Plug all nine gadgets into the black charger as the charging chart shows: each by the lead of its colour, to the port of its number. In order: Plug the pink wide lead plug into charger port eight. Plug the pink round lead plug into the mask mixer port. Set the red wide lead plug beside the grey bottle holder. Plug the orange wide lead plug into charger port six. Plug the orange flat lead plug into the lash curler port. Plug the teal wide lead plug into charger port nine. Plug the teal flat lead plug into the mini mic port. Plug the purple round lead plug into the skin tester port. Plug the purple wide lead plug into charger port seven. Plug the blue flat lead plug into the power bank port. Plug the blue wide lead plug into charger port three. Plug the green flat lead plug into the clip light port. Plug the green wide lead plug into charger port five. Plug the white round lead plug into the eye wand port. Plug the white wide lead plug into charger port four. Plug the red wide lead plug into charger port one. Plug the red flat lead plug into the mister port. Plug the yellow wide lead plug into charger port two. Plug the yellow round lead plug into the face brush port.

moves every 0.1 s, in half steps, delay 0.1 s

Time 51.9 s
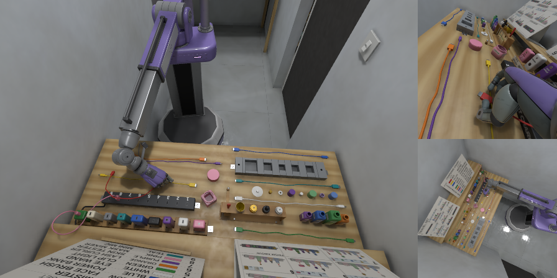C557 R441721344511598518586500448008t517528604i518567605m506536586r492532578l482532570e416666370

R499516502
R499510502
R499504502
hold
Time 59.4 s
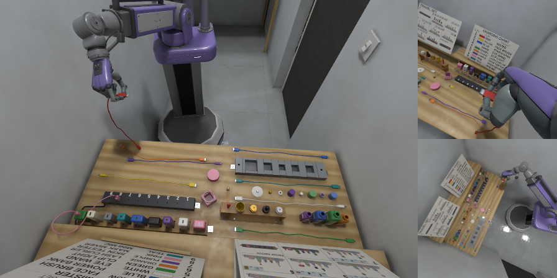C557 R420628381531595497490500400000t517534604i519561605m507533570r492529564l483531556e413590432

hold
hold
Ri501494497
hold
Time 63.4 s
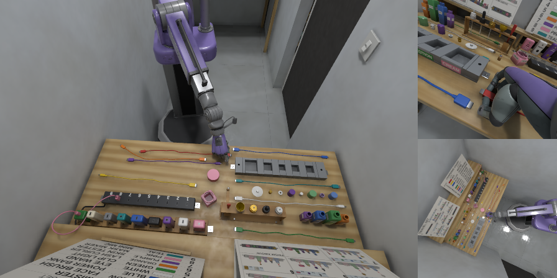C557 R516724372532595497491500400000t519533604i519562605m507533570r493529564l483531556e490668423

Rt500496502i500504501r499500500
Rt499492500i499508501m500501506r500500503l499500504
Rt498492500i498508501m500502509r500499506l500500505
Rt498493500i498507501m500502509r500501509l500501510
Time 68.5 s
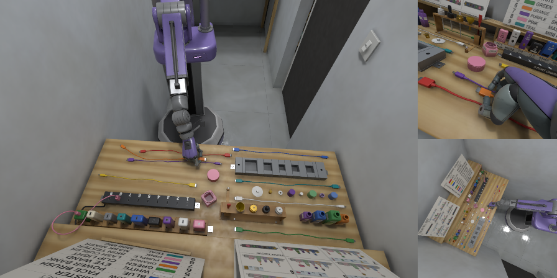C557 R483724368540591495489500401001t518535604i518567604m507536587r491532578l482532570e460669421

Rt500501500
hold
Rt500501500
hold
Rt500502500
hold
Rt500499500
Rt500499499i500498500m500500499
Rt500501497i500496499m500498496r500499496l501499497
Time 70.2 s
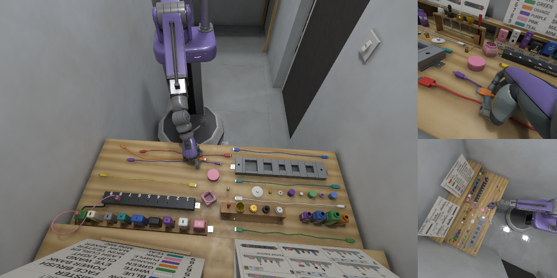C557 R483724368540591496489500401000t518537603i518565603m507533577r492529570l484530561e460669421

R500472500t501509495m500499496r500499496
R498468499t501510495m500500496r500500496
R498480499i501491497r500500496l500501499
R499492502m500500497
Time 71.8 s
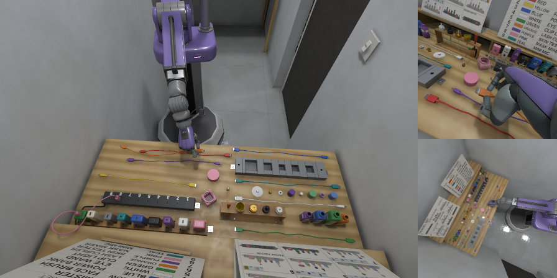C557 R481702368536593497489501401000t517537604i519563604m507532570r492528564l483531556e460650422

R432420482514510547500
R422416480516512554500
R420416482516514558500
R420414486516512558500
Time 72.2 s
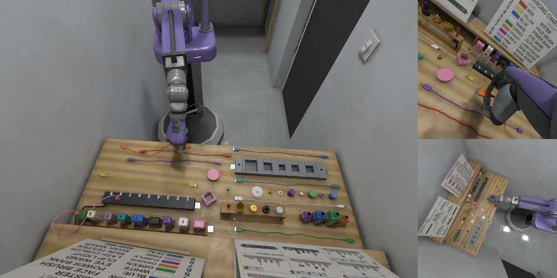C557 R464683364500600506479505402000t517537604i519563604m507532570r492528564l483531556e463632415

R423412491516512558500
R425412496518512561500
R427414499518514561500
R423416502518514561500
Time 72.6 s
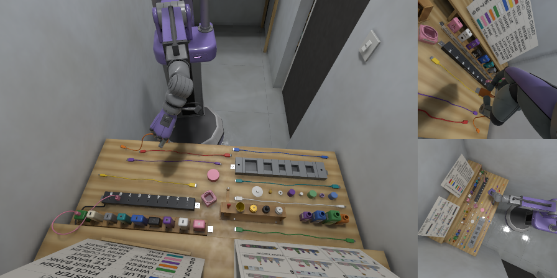C557 R448667363465592517469506405000t517537604i519563604m507532570r492528564l483531556e467619406

R420418505518512559500
R419424509515510549500
R418432513512508540500
R422444518508506526500
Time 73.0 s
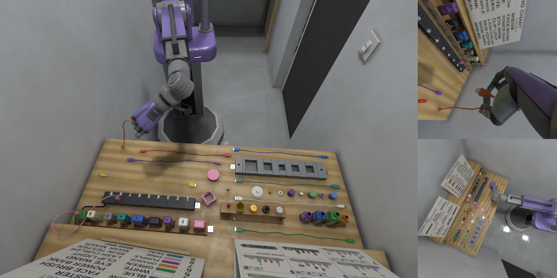C557 R431648364435569531459502409000t517537604i519563604m507532570r492528564l483531556e469613400

R428454520504502514500
R432464528
R439472537501500503500
R446478541
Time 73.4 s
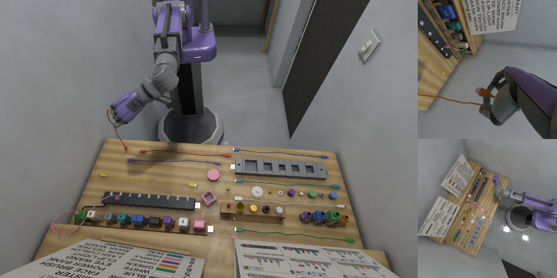C557 R415638368428560535456500410000t517537604i519563604m507532570r492528564l483531556e459608402

R454484537
R467488529
R479492520
R488496511
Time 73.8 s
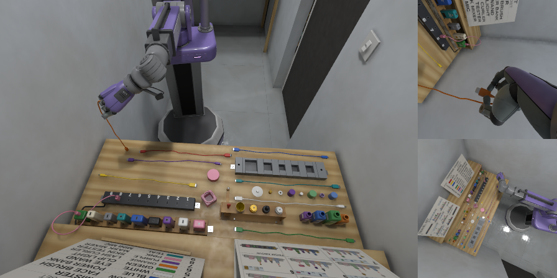C557 R404634376428559535456500410000t517537604i519563604m507532570r492528564l483531556e451606409

hold
hold
hold
R499476502
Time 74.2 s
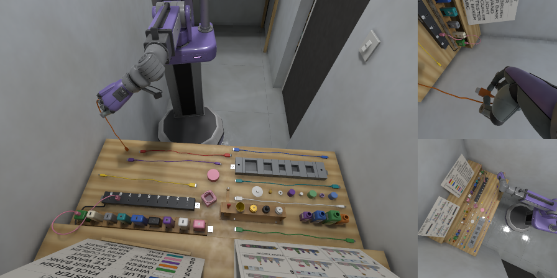C557 R403634377427559535456500410000t517537604i519563604m507532570r492528564l483531556e450605410

R500454500
R507446498
R516450495
R529470489
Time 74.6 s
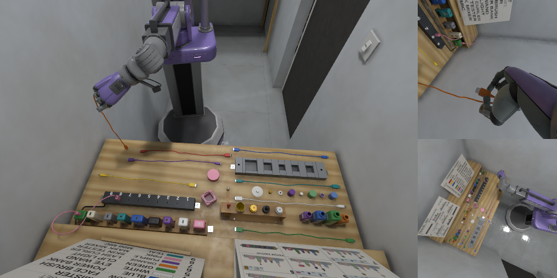C557 R405625376428559535456500410000t517537604i519563604m507532570r492528564l483531556e451599409

R539488485
R549498480t503510494i501492495
R561500476
R571500471
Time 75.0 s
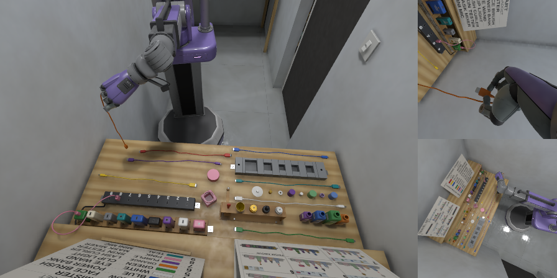C557 R414622372427559535456500410000t518536604i519563604m507532570r492528564l483531556e457596406

R580498468
R590498463
R600498459
R604498459t500511493i501492497
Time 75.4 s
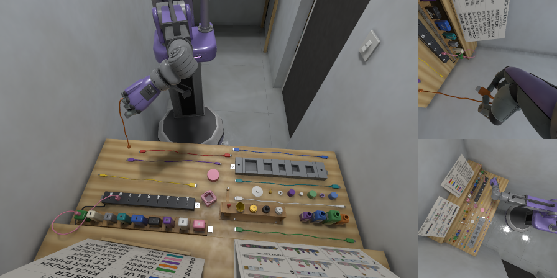C557 R430622366427559535456500410000t520536605i519562603m507532570r492528564l483531556e472596399

R602498460
R593498461
R583500465
R573500470
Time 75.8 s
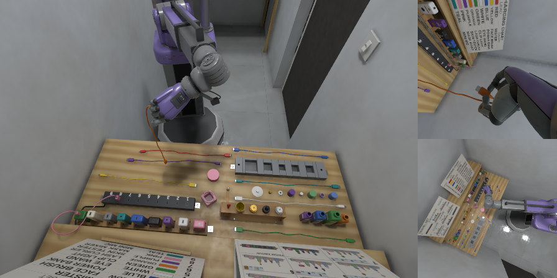C557 R455622356427559535456500410000t519537605i518562604m507532569r492528564l483531556e491595389

R563502477
R551522479
R541548484
R529560489
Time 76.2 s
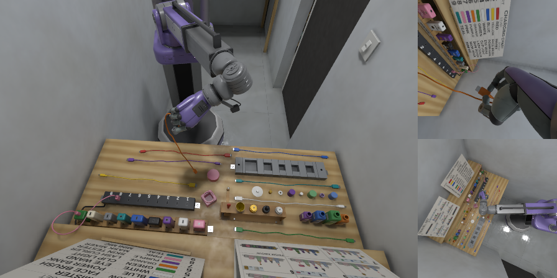C557 R467625351427559535456500410000t519537605i518562604m507532569r492528564l483531556e505597383

R517558493
R492540499
R463522503
R439520507t499512492
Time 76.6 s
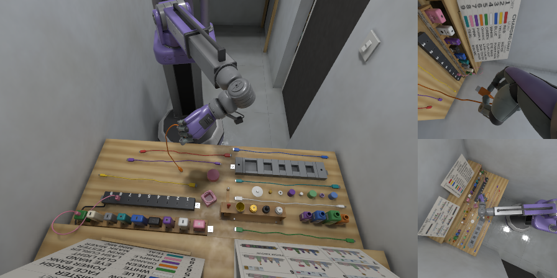C557 R470637349427559535456500410000t519537605i518562604m507532569r492528564l483531556e508607381

R422526508
R408536505
R401544501
R405548500
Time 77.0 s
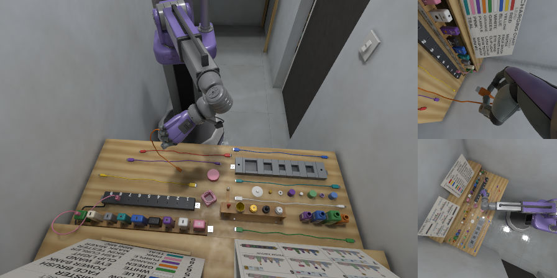C557 R453644350427559535456500410000t518537605i518563604m507532569r492528564l483531556e494612382

R417550498
R430550494500498500500
R443546487499496502500
R447554474497492501500
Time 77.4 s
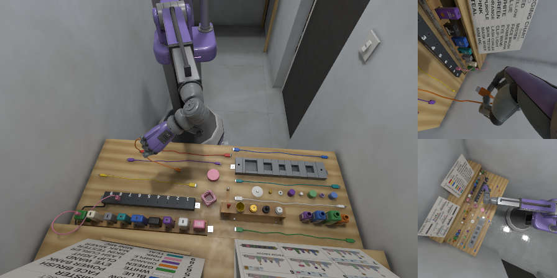C557 R436655348427559535457500410000t518537605i518563604m507532569r492528564l483531556e479622381

R450560460497488501500
R452570448499486502500
R453576440499482504500
R458580436497480503500
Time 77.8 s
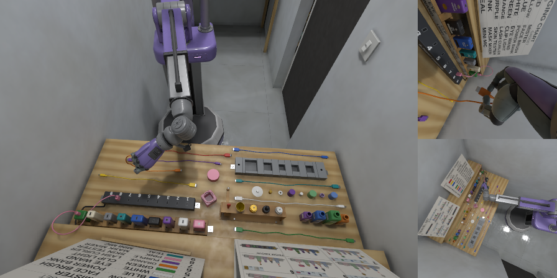C557 R425669338423557529464499407000t518537605i518563604m507532569r492528564l483531556e470634376

R460582436497480501500
R465580442497482501500
R468574451497484501500
R473564461497488501500
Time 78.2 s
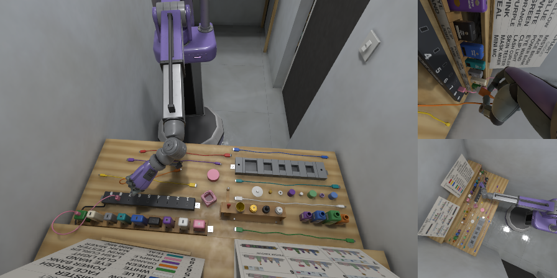C557 R417687324419556518477498403000t518537605i518563604m507532569r492528564l483531556e461650368

R476554471
R484548484498496499500
R494544494
R498540499
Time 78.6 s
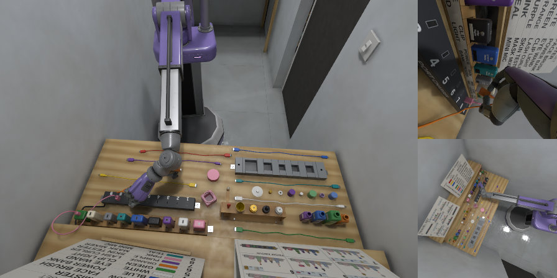C557 R413699318418556514481497402000t518537605i518563604m507532569r492528564l483531556e456662364

R499536502
R499528502
R499518502
R499508502
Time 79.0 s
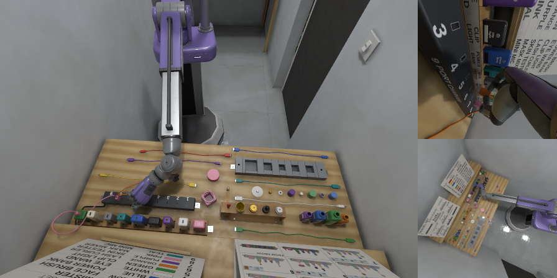C557 R413707318418556514481497402000t518537605i518563604m507532569r492528564l483531556e456669363

hold
hold
hold
R499496502497500491500
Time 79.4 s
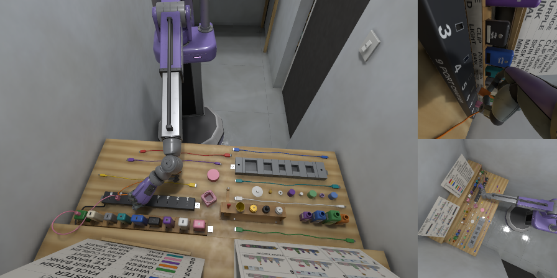C557 R413708318418556514481497402000t518537605i518563604m507532569r492528564l483531556e456670363

R502496501496500480500
R504494501494500466500
R506494502489500456500
R506494502489502450500
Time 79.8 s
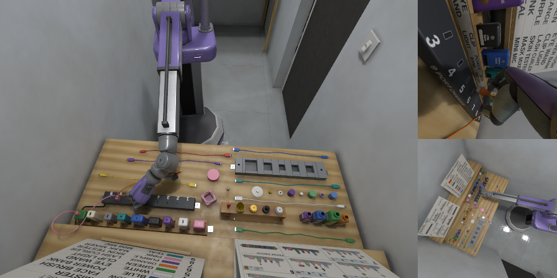C557 R414708318427567512481497402000t518537605i518563604m507532569r492528564l483531556e453666364

R506494502489502446500
R506496500489500446500
R508500503488500448500
R510500501488500448500
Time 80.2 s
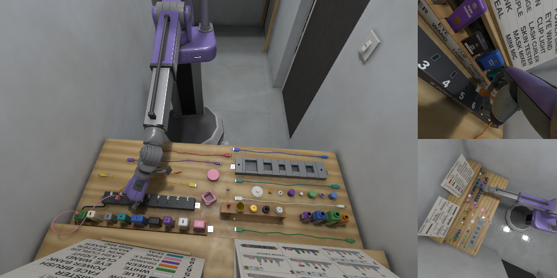C557 R417708318458590506479497402000t518537605i518563604m507532569r492528564l483531556e442657367

R508504501489500446500
R510510501489500446500
R509514503490502446500
R509518503490502448500
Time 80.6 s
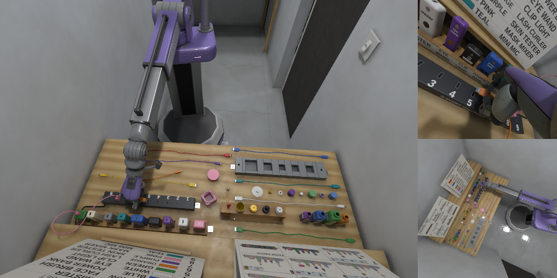C557 R421711317500600498477498403000t518537605i518563604m507532569r492528564l483531556e429655370

R510520501490500454500
R510516501492500466500
R505512504495500477500
R503510503497500489500
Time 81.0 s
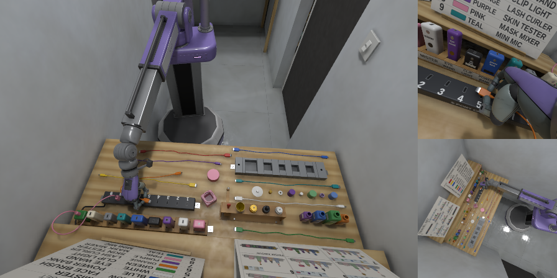C557 R424714317529595492476499403000t518537605i518563604m507532569r492528564l483531556e419661372

R499510502t500509494i501494498r500500499
Rt500503498i500498499
Rt500499500i500501500r499500500l499500500
Rr499500500l499500500
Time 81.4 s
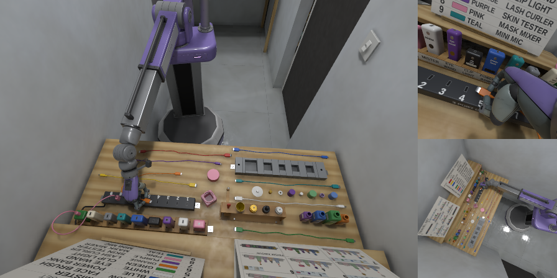C557 R425716317532594492476499403000t518537604i518563604m507532569r492528564l483531556e417663373

Rt500499500i500501500r500500499l501500500
Rt500498500i500501500r501500500l501500500
Rt500497500i500502500
hold
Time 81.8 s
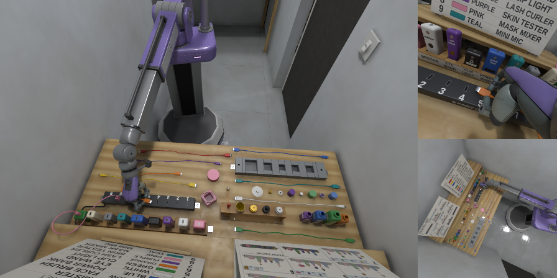C557 R425716317532594492476500403000t518535604i518565604m507532569r493528564l483531556e417663373

R499500502501500498500
R499504502497500491500t500498500m500500503r499500502l500500502
R499508502495500484500t500497500i500499500m500502509r499501506l500500505
R499506502m500503513l500501510
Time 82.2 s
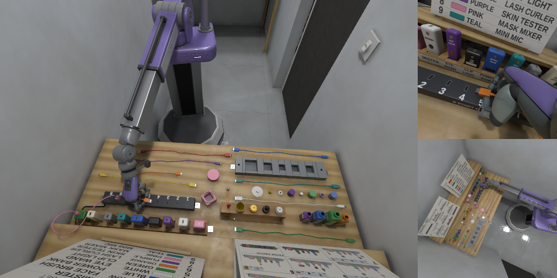C557 R425717317536593491476500403001t518533604i518566604m507532571r492528565l483531557e416665373

R499500502499500496500
Rm500501505r500501503l500501506
R502500501t499499501i499499501m499501502r500501503l500500504
Rr500501503l500501502
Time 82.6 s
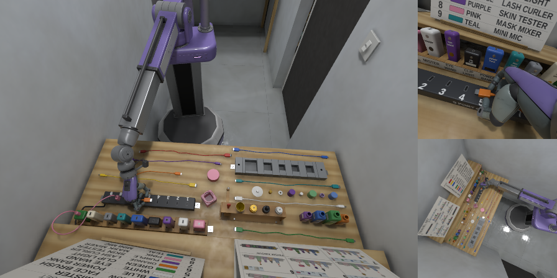C557 R425717317539591490476500403004t518531604i518566604m507535582r492530572l482531565e414666373

Rt499499501l500501502
Rt499499501
Ri500499501l500500501
R501502503500496500500t499498501
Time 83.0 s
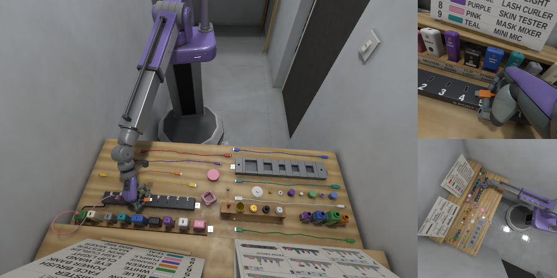C557 R425717317539591490476500403004t518531604i518565605m506535583r492531575l482532567e414666373

R500500500500482500500
R501498496500470500500
R500500494500464500500i499501501
R497500495500468500500
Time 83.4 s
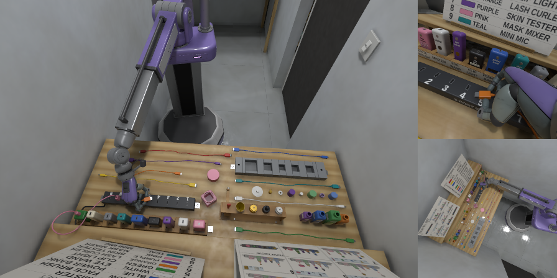C557 R425717317540591496491500400005t517529605i518564605m506535583r492531575l482532567e411666371

R499502497500482500500t499500499
R500504500
Ri499502500
Rt500501500
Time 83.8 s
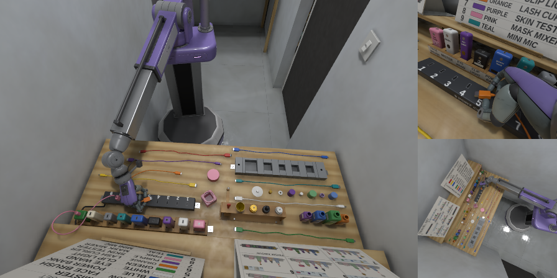C557 R425717316541591501502500400005t517529604i518564605m506535583r492531575l482532567e407666367

Rt500502500i500498500m500501504r499501503l500501503
Rt501505501i501496500
Ri500498500
Rt500501500
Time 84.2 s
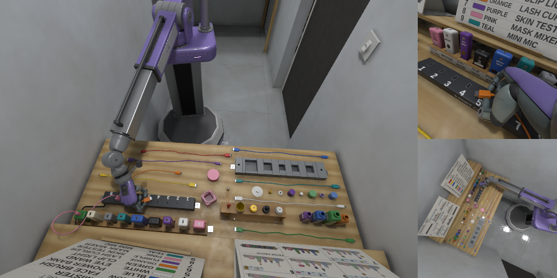C557 R425717316541591501502500400003t518531604i518563605m506536586r491531578l482532570e407666367

Rt500503498i500497498m500500499r500499498l501500500
Rt500506497i501494497m500498496r500499496l501499496
Rt500507497i501493497l502499496
Rm500498496r500499496l502499496
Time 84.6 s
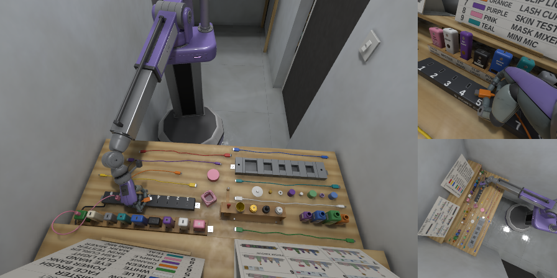C557 R425717316541591501502500400001t518532603i518562604m506535584r491531576l482532568e407666367

Rt500507498m500498496r500499496l502500496
Rm500499496r500499496l501500496
Ri501494497m501499496r500499496l501499496
Rt500507497m501499496r500499496l501499496
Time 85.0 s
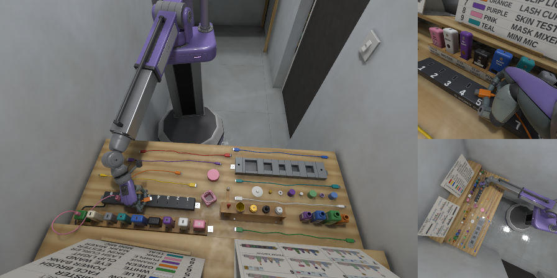C557 R425717316541591501502500400000t518533604i518561604m506533579r491530572l483531562e407666367

Rm500499496r500499496l501500496
Rm500499496r500499496
Rm500499496r500500496
Rm500500496r500500496l500500499
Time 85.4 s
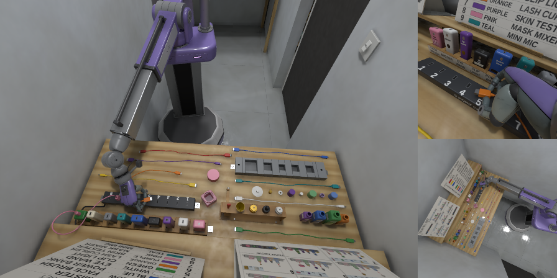C557 R425717316541591501502500400000t518533604i518561604m507532575r492529568l484531558e407666367

hold
hold
R502500501m500501498r500500497
R500490500498500506500t500509496i502491496
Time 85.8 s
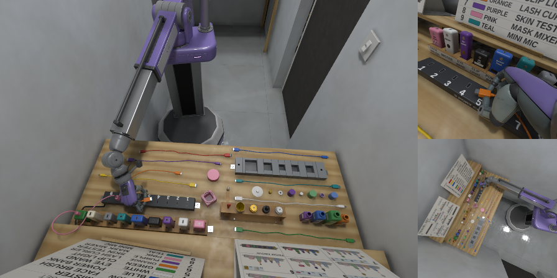C557 R425717316541591501502500400000t518533604i518562604m507532572r492529566l483531557e407666367

R499478502497502514500t500510495i502490495
R497468503497504527500t500507496i501493497
R495464503497506539500t500505497i500496498
R493466502495506547500t501506497i501495498
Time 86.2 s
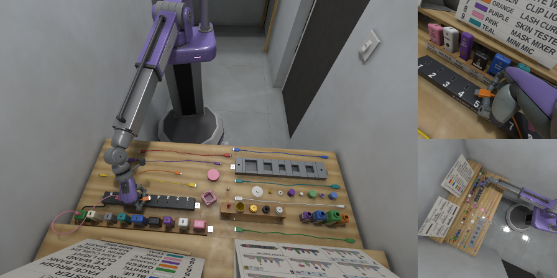C557 R424713316527596499500499400000t518533604i519561604m507533570r492528565l483531556e411662368

R492474504494506551500t500507496i501494497
R491480503495506553500t501508495i502492496
R491484501495506553500t500509495i501491496
R489488501496508551500t501510494i502490495
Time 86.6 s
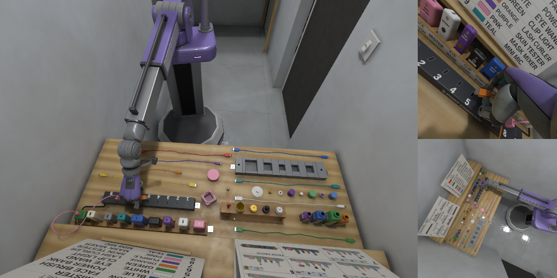C557 R420708316490599495497494400000t518534604i519561604m507533570r492528565l483531556e424655371

R489494503495508553500
R489498503495506553500
R489500503493506552500
R489502503493506552500
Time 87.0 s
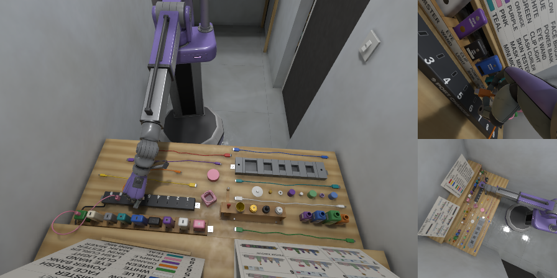C557 R417707316459591492495490401000t518534604i519561604m507533570r492528565l483531556e438658373

R489504503496506551500
R489504503496508549500
R487504502496508545500
R491504503495504534500
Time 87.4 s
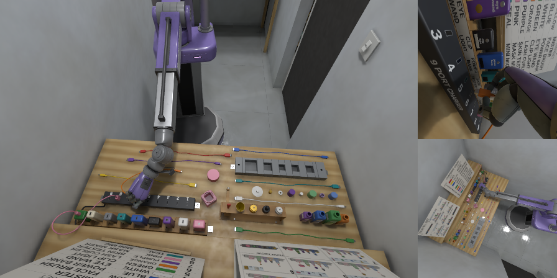C557 R413708317426567492495483402000t519534604i519561604m507533570r492528565l483531556e448667373

R493502502497502522500
Rt500509495i501492496
R499500502501500504500t500505497i500495498
Rt500504497i500496498
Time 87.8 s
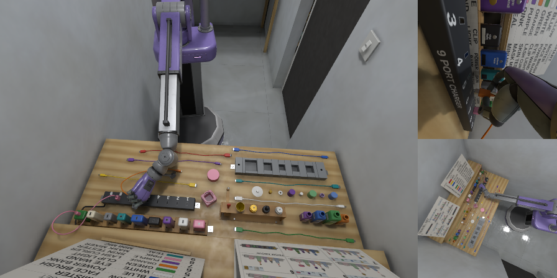C557 R412708317417556492497481402000t518534604i519561604m507533570r492528565l483531556e452674373

R499498502
hold
R497502501502500501500
R497508503
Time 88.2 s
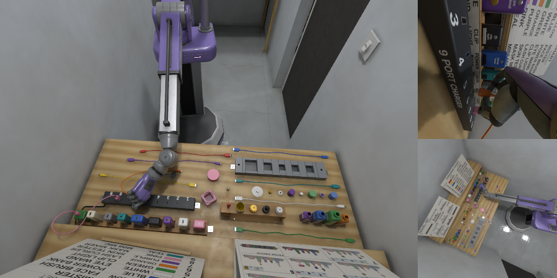C557 R412708317417555492497481402000t519534604i518562604m507533570r492528565l483531556e452674373

R497508503502500501500
R499506502
R499506502
R499506502
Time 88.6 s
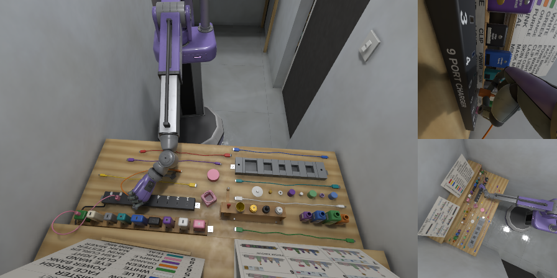C557 R411710317417555493497483402000t519534604i518562604m507533570r492528565l483531556e452676372

hold
Rt500504498i501494497
Rt500505498i501493497
Rt501506498i502492496
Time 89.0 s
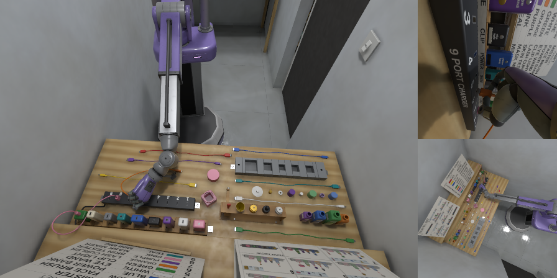C557 R411711317417555493497482402000t518534603i518562604m507533570r492528565l483531556e452677372

Rt501509496i502489494m500500501r500501498
R504500501500498506500t502516491i503483489m500500502r500501499l500500502
R508500503500494513500t503522486i505479484
R509500503499494515500m500500501r500500498
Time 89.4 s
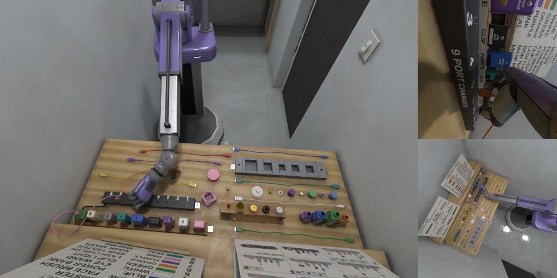C557 R412711317416553492498482402000t518534604i519561604m507533571r492529565l483531556e452677372

R508502503499494515500t504523485i504480485m500500499l501500500
R503504503
R501508503501500504500t504524484
R499510502
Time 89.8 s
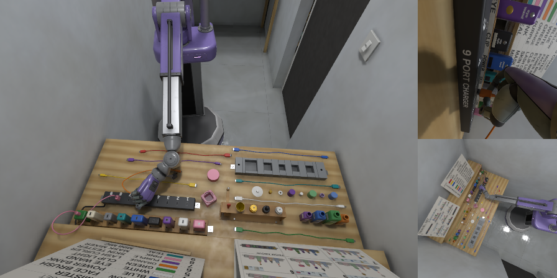C557 R413710317411545489503482402000t517535604i519560603m507533571r492529564l483531557e454680374

R497512501500504500500
hold
Rt507522486m500500499
hold
